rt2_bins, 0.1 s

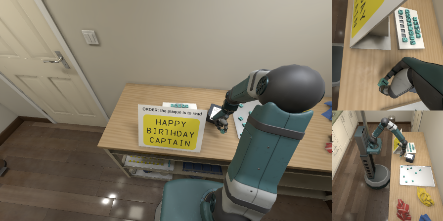R 456 -97 82, -41 -44 -80, 55 58 -60, 7, tips 15 30 124, 16 60 126, 6 44 63. Base. Camera 16 183 747, 63 7 -77, 12 -99 0

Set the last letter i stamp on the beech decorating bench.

0 128 129 117 128 128 128 255 128 128 128 128 128 128 128 128 128 128 128 128
